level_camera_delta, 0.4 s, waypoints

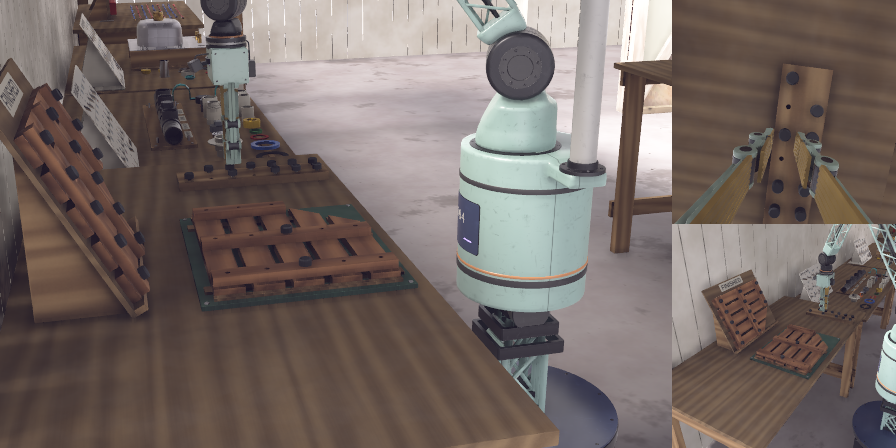R -246 532 2042, 0 100 -1, -23 1 97, 35. Base. Camera 613, 0 33 94, 100 1 0

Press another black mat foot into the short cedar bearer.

R499530500501500501500 B500500500
